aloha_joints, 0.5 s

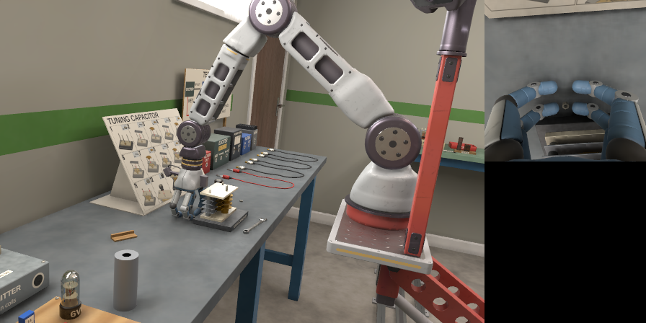R joints -1 45 111 0 24 95, 765 10 -2, 1 0 -100, -7 -100 0, 20, tips 18 -18 131, 18 18 131, -18 18 131, -18 -18 131. Torso joints 482. Base. Camera 281 1070 442, 29 -93 -22, -94 -32 9
[-0.021, 0.780, 1.935, -0.004, 0.418, 1.665, 0.16, 0.018, -0.018, 0.131, 0.018, 0.018, 0.131, -0.018, 0.018, 0.131, -0.018, -0.018, 0.131, 0.482, 0.000, 0.000, 0.000]

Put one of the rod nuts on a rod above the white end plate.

[-0.021, 0.782, 1.935, -0.004, 0.417, 1.664, 0.04, 0.018, -0.010, 0.131, 0.018, 0.009, 0.131, -0.018, 0.010, 0.130, -0.018, -0.010, 0.130, 0.482, 0.000, 0.000, 0.000]
